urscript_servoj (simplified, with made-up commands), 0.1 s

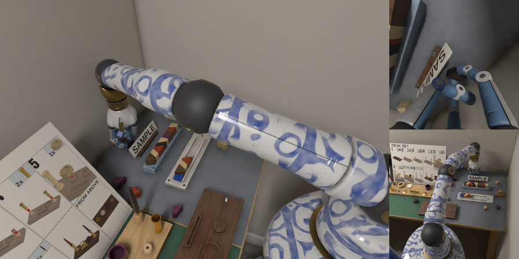R joints 13 73 -46 43 45 75 -30, 625 -302 24, 0 0 -100, 97 -24 0, 24, tips 0 28 102, 14 6 148, -14 7 147. Torso joints 581. Base. Camera 348 259 606, 8 -73 -67, -100 -9 -2
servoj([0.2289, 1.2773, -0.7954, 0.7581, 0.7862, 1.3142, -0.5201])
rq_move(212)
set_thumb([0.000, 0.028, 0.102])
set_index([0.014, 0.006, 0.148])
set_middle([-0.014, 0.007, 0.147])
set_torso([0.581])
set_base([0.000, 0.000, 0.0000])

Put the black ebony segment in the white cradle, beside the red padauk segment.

servoj([0.2265, 1.2754, -0.7956, 0.7622, 0.7858, 1.3132, -0.5205])
rq_move(239)
set_index([0.007, 0.006, 0.143])
set_middle([-0.008, 0.007, 0.145])
set_base([0.000, 0.000, -0.0001])
